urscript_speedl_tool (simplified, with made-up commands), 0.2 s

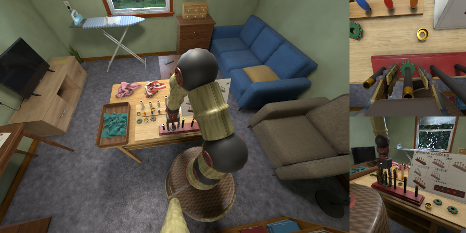R -10 860 420, 0 100 0, 99 0 12, 62. Camera 925, 0 85 52, 100 0 0

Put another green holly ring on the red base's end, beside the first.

speedl(in_tool([0.001, 0.000, -0.159, 0.02, -0.01, -0.18]), a=5)
rq_move(134)
